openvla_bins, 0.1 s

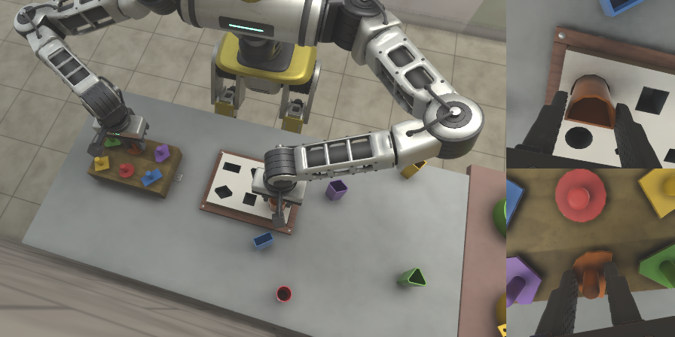R -307 -62 919, 3 38 93, -98 -15 9, 26. L 59 75 846, 3 37 93, -96 -25 13, 45. Base. Camera 895, -3 -37 -93

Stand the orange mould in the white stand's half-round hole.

128 128 128 128 128 128 10 128 128 128 128 128 128 129 128 128 128
